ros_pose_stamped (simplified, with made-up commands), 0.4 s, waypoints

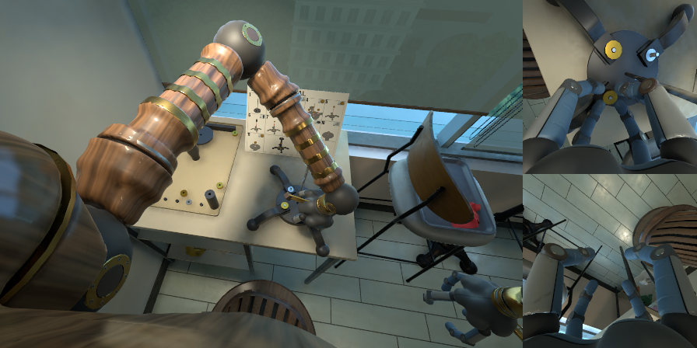R 304 -500 933, 0 0 -100, 0 100 0, 80, tips 0 -50 179, 50 0 179, 0 50 179, -50 0 179. L 470 -37 929, 23 20 -95, 64 71 30, 32, tips 0 25 178, 26 0 178, 0 -26 179, -26 0 179. Base. Camera 101 17 1702, 52 17 -84, 31 -95 0
right_pose: {position: {x: 0.3037, y: -0.4997, z: 0.9333}, orientation: {x: 0.000, y: -1.000, z: 0.000, w: 0.001}}
right_gripper: {position: 0.0796}
right_thumb: {thumb_x: 0.0000, thumb_y: -0.0497, thumb_z: 0.1792}
right_index: {index_x: 0.0495, index_y: 0.0000, index_z: 0.1791}
right_middle: {middle_x: 0.0000, middle_y: 0.0495, middle_z: 0.1791}
right_ring: {ring_x: -0.0495, ring_y: 0.0000, ring_z: 0.1791}
left_pose: {position: {x: 0.4696, y: -0.0368, z: 0.9288}, orientation: {x: 0.357, y: 0.921, z: 0.137, w: 0.070}}
left_gripper: {position: 0.0316}
left_thumb: {thumb_x: 0.0000, thumb_y: 0.0249, thumb_z: 0.1781}
left_index: {index_x: 0.0262, index_y: -0.0003, index_z: 0.1785}
left_middle: {middle_x: 0.0002, middle_y: -0.0263, middle_z: 0.1787}
left_ring: {ring_x: -0.0263, ring_y: -0.0002, ring_z: 0.1786}
base: {forward: 0.0000, left: 0.0000, turn_left: 0.000}

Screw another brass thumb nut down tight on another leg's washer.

right_pose: {position: {x: 0.3039, y: -0.4999, z: 0.9332}, orientation: {x: 0.000, y: -1.000, z: -0.001, w: 0.000}}
right_gripper: {position: 0.0794}
right_thumb: {thumb_x: 0.0000, thumb_y: -0.0496, thumb_z: 0.1792}
right_index: {index_x: 0.0496, index_y: 0.0000, index_z: 0.1792}
right_middle: {middle_x: 0.0000, middle_y: 0.0496, middle_z: 0.1792}
right_ring: {ring_x: -0.0496, ring_y: 0.0000, ring_z: 0.1792}
left_pose: {position: {x: 0.4700, y: -0.0369, z: 0.9352}, orientation: {x: 0.172, y: 0.973, z: 0.123, w: 0.092}}
left_gripper: {position: 0.0373}
left_thumb: {thumb_x: 0.0000, thumb_y: 0.0284, thumb_z: 0.1800}
left_index: {index_x: 0.0272, index_y: -0.0002, index_z: 0.1789}
left_middle: {middle_x: 0.0002, middle_y: -0.0283, middle_z: 0.1787}
left_ring: {ring_x: -0.0273, ring_y: -0.0002, ring_z: 0.1786}
